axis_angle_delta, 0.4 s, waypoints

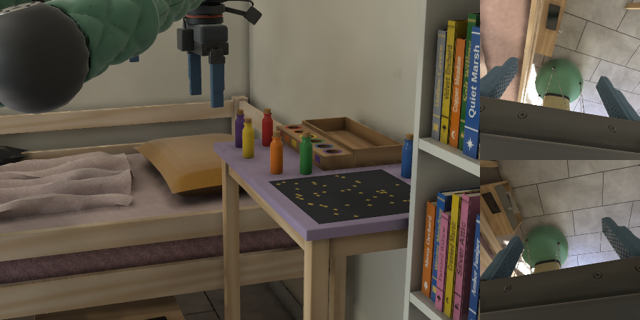R 663 -330 1016, 0 0 -100, 0 -100 0, 110. L 628 135 1032, 0 0 -100, 0 -100 0, 110. Base. Camera 285 -1516 1249, 33 90 -27, 94 -35 -1

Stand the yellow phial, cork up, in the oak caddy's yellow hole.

right position: 0.0 0.0 0.0; rotation: -0.63 -0.78 -0.01 0.1
left position: 0.0 0.0 0.0; rotation: -0.69 -0.73 0.00 0.1
base: 5.3 -2.6 0.0
